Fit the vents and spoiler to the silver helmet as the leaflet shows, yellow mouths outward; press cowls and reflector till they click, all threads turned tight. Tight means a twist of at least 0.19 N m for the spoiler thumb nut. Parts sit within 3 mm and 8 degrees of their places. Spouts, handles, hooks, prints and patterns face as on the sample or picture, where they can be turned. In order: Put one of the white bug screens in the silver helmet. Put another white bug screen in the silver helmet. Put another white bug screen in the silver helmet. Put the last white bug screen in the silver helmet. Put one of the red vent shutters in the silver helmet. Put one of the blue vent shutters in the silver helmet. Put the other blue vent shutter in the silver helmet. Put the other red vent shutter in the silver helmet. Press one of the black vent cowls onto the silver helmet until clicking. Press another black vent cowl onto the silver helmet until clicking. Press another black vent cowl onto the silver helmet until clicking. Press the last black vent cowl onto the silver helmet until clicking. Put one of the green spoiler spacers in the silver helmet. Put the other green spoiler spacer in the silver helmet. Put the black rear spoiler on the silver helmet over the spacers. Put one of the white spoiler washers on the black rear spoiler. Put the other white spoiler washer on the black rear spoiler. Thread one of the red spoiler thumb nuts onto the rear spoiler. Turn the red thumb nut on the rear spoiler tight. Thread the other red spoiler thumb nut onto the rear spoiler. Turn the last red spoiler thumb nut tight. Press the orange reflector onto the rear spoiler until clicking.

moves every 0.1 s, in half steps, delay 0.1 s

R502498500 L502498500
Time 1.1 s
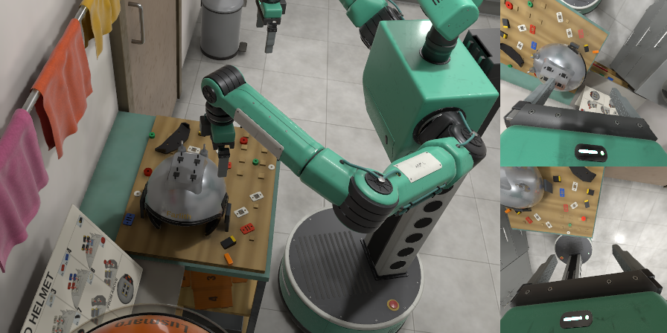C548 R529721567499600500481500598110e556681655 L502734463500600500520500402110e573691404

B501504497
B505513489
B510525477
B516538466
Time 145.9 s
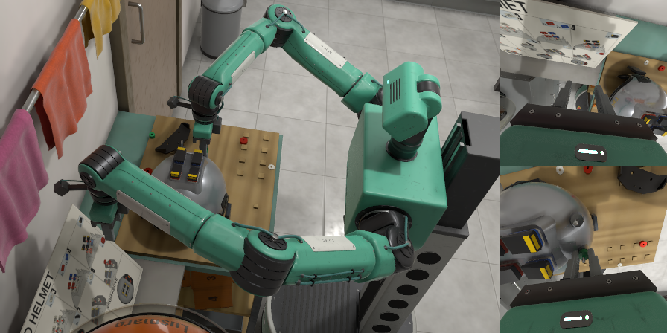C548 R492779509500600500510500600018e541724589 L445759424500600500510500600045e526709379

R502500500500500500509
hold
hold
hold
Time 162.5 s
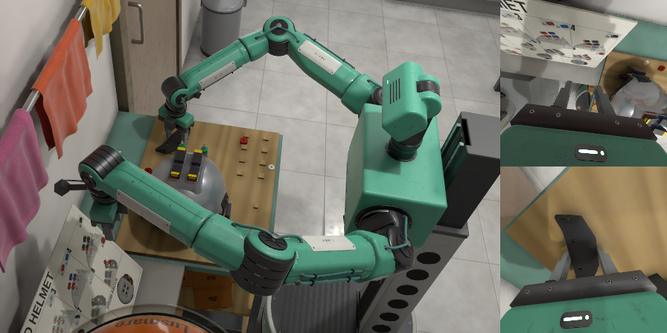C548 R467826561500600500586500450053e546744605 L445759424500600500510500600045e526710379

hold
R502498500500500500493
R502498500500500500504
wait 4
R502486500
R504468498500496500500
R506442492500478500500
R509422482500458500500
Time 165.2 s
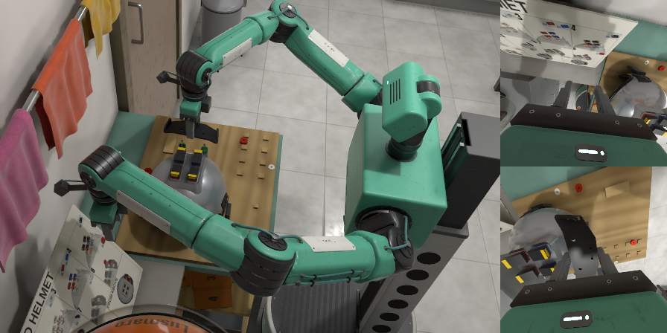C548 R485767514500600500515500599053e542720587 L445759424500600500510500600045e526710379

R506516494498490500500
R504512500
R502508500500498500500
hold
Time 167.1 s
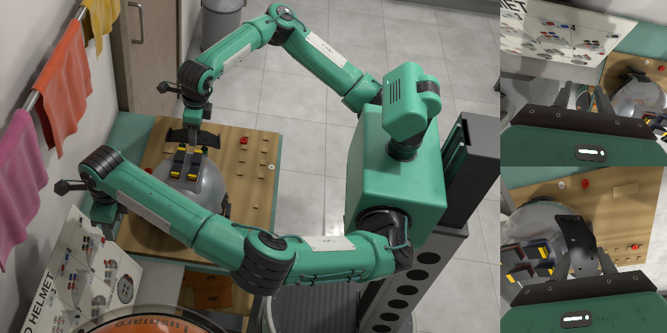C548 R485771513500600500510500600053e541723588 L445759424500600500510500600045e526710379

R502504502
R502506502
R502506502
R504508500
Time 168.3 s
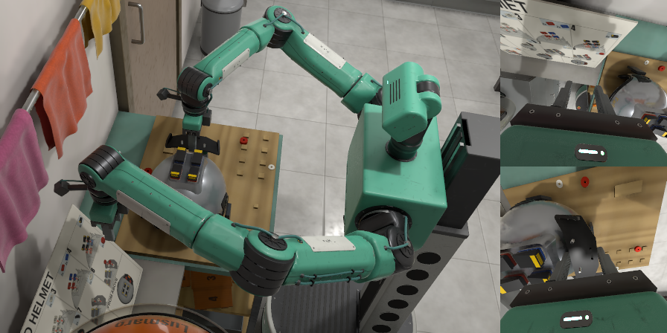C548 R485777513500600500511500599053e540726589 L445759424500600500510500600045e526710379

hold
hold
R502500502500500500510
R502500502500500500508
hold
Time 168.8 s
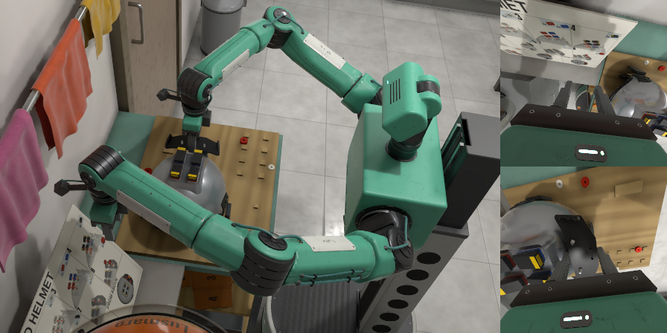C548 R485777513500600500511500599063e540726589 L445759424500600500510500600045e526710379

hold
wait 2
R504486500
R504472502e502486494
R508458504e506478496
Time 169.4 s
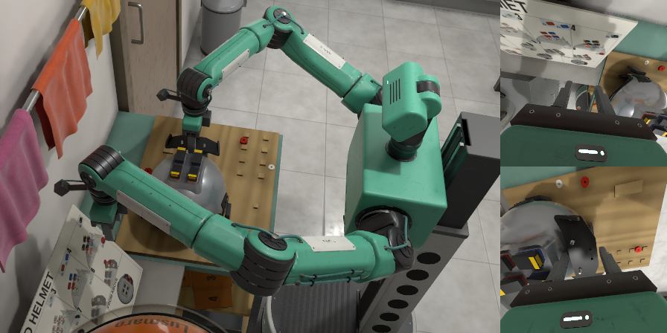C548 R485775513500600500511500599061e541724588 L445759424500600500510500600045e526710379

R518456509500500500474
R543470525500506500500
R567490538500514500500
R586508547500522500500
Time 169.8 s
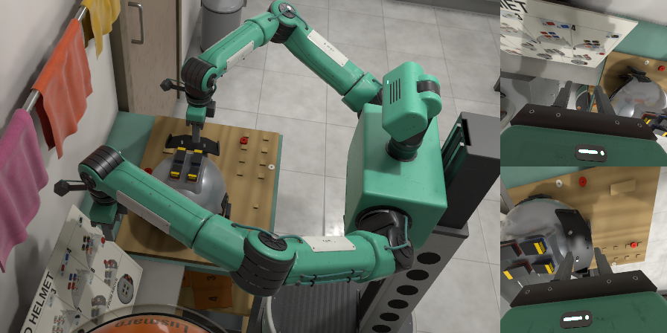C548 R491769516500600500514500599035e546721594 L445760424500600500510500600045e526709379

R592520549500528500500e552502566
R592534547500530500500e554506564
R589544545500532498500e552514562
R585552541500532498500e548520556
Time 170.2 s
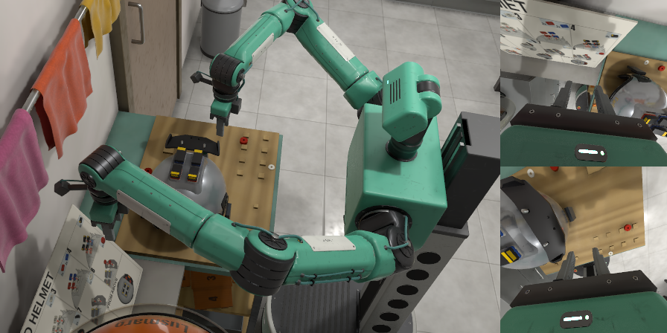C548 R509774526499600500533500594035e558722609 L445759424500600500510500600045e526710379

R583558539500534498500
R581566535500534500500
R577572530500532500500
R575576526500532498500
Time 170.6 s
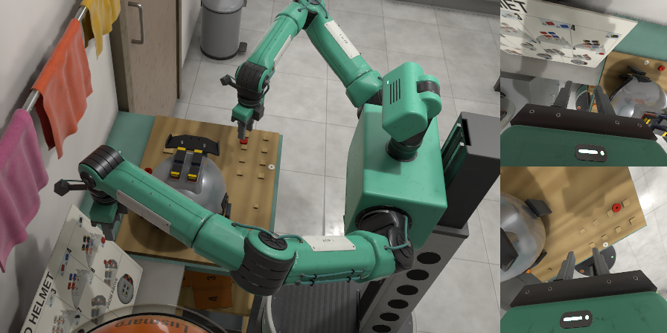C548 R526788534499600500555501584035e567728619 L445759424500600500510500600045e526710379

R571578522500530498500e527530529
R569580520500528498500
R563578516500524500500
R554576512500516500500
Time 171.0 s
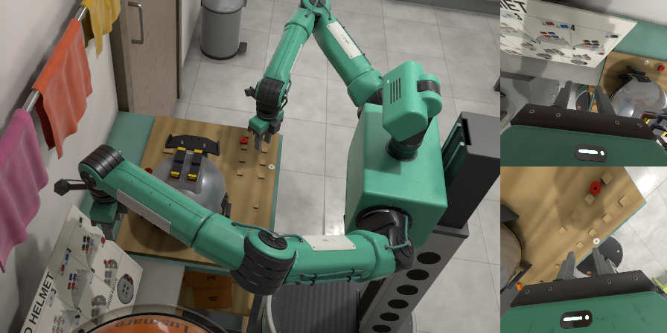C548 R540804539500600500571500570035e573735626 L445759424500600500510500600045e526709379

R544570511502508500500
R530558507500504500500e500530504
R518546503500502500500e496520500
R510532502
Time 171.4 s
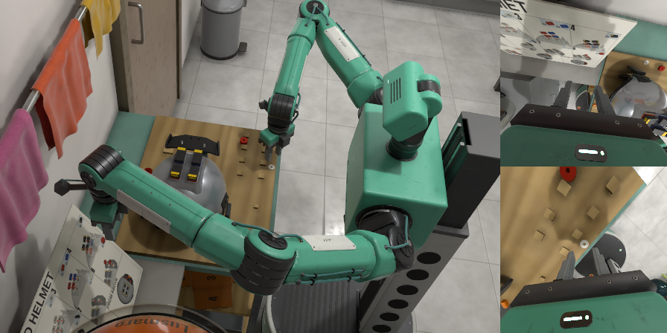C548 R547819541500600500576500565035e574742628 L445759424500600500510500600045e526710379

R504520500
R502508500
hold
R502500500
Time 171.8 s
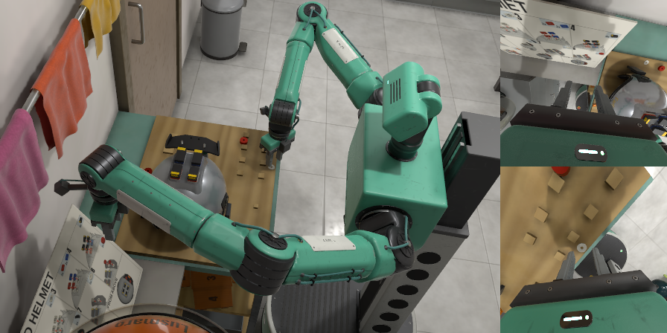C548 R548823541500600500576500566035e573743627 L445759424500600500510500600045e526710379

hold
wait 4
R500498498
hold
hold
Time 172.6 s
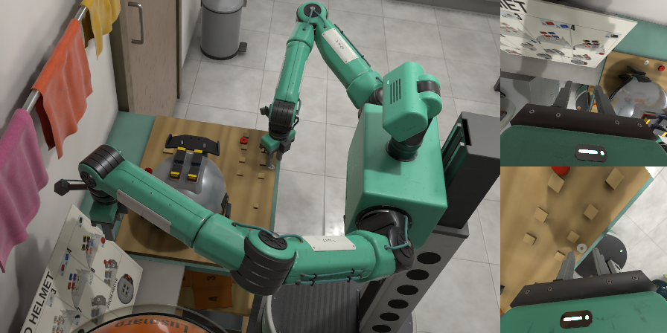C548 R548823541500600500576500566035e573743627 L445759424500600500510500600045e526710379

hold
R498510500
R496522500
R496528498
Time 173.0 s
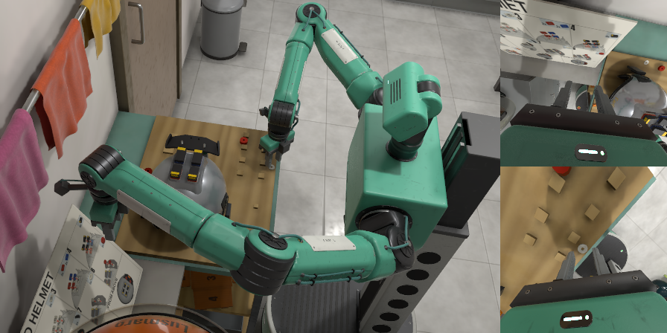C548 R547825541500600500576500565035e572745627 L445759424500600500510500600045e526710379

R498526498
R500518500
R502510500
hold
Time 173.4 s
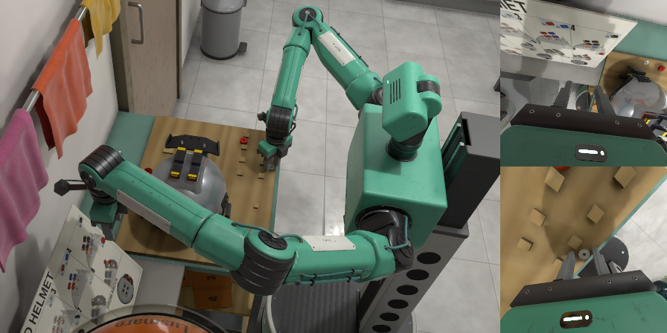C548 R547829541500600500576500565035e570747627 L445759424500600500510500600045e526710379

hold
R502498500500500500490
hold
hold
R500500500
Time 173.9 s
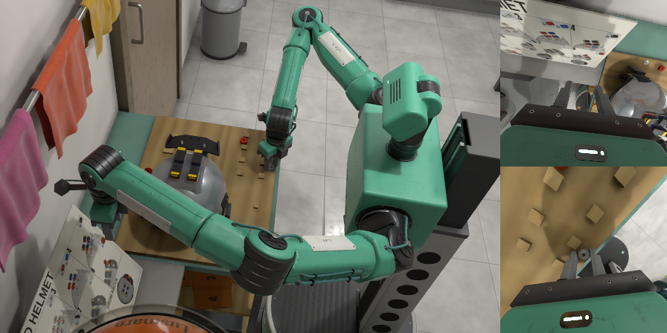C548 R547830541500600500576500565025e571747627 L445759424500600500510500600045e526710379

R500500500500500500492
hold
hold
hold
R502488500
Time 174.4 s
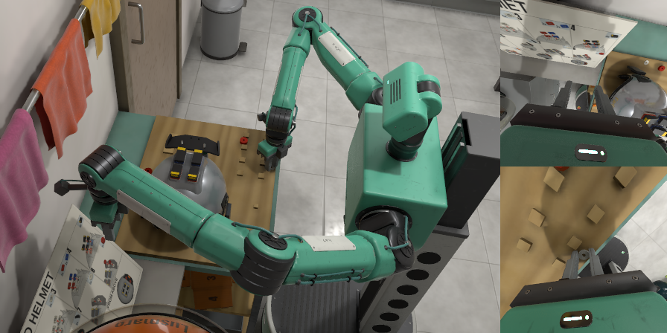C548 R547830541500600500576500566021e571747627 L445759424500600500510500600045e526710379

R502472498
R494448494e502468496
R482430489e496454488
R463418477
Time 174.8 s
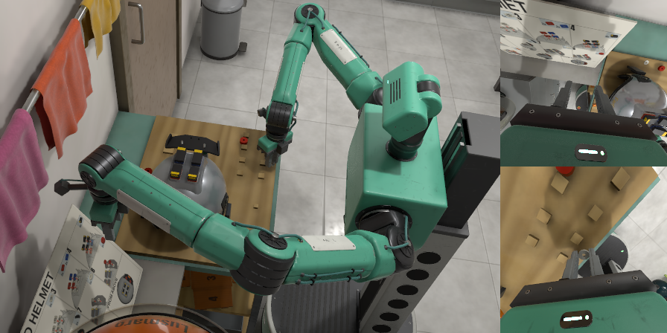C548 R545820540500600500576500565021e571741626 L445759424500600500510500600045e526710379

R451416468
R443414464
R443416464
R441414464e469454461
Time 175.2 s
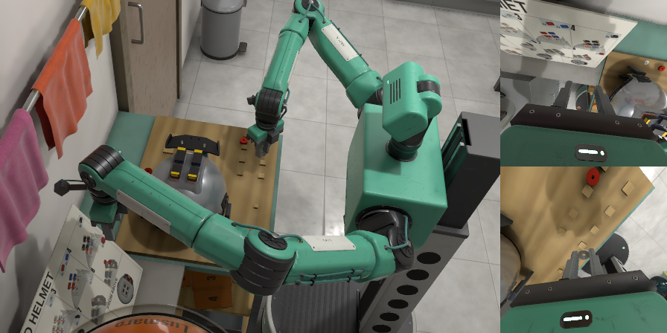C548 R534802533500600500576500565021e565732619 L445760424500600500510500600045e526710379

R443414466e471454459
R443412466e471458457
R443414466e473462457
R441416466500502500500
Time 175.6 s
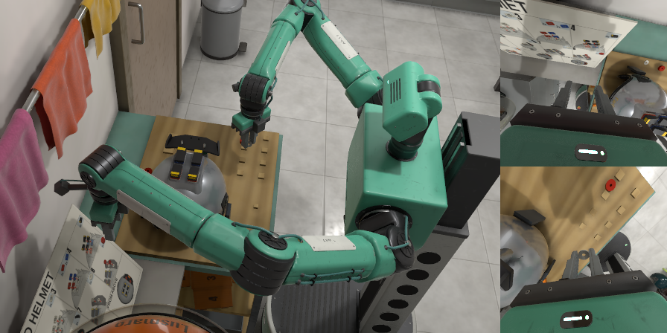C548 R521784525500600500576500565021e559722610 L445759424500600500510500600045e526710379

R437418466
R431426462500502502500
R429438460500504502500
R429458460e460482437
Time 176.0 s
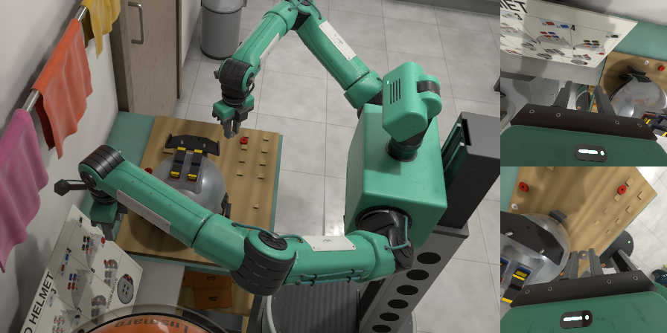C548 R507769517501600500577500564021e552716599 L445759424500600500510500600045e526710379

R429472462e460488437
R439492468
R453508475500502502500
R472520485
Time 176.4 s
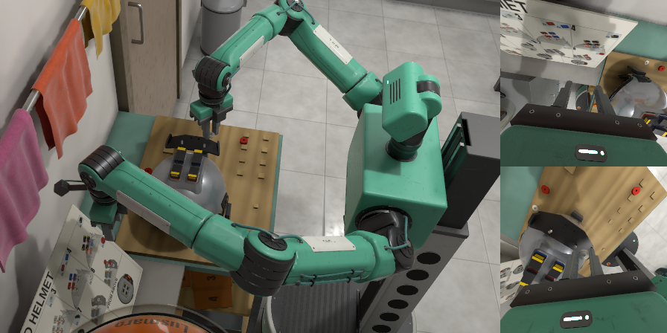C548 R494766510501600500578499563021e545715588 L445760424500600500510500600045e526710379

R486520492
R496516498
R502512500
hold
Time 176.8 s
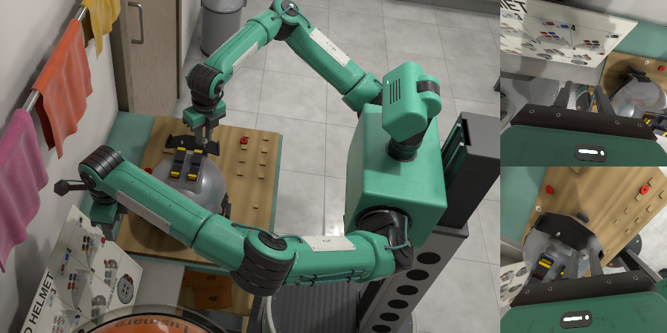C548 R492770509500600500578500563021e543717587 L445759424500600500510500600045e526710379

R502502500
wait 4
R504498502
R504498504
hold
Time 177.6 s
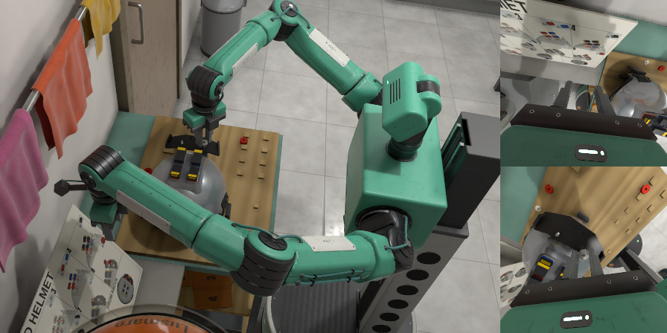C548 R492771509500600500578500563021e543717587 L445759424500600500510500600045e526710379

hold
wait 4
R502500502
R502504502
R504506502
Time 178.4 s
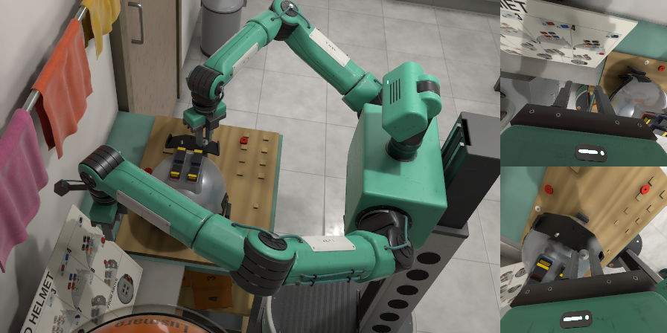C548 R492771509500600500578500563021e543718587 L445759424500600500510500600045e526710379

R504506502
R502506502
R502506502
R502506500
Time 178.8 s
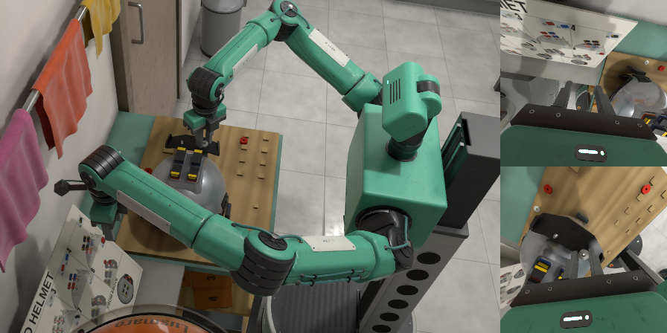C548 R492773509500600500578500563021e543718588 L445759424500600500510500600045e526710379

R502508500
R502508500
R504508502
R504506502
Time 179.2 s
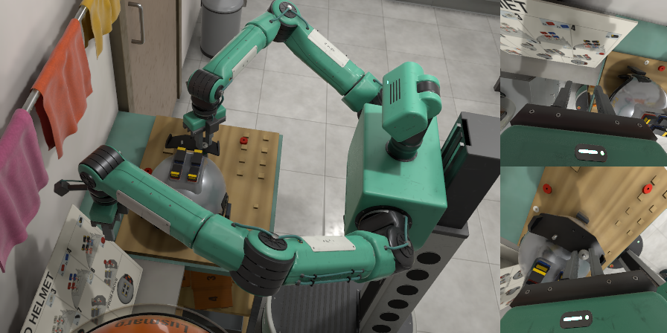C548 R492775509500600500578500563021e543719588 L445759424500600500510500600045e526710379

R502508502
R502506500
hold
hold
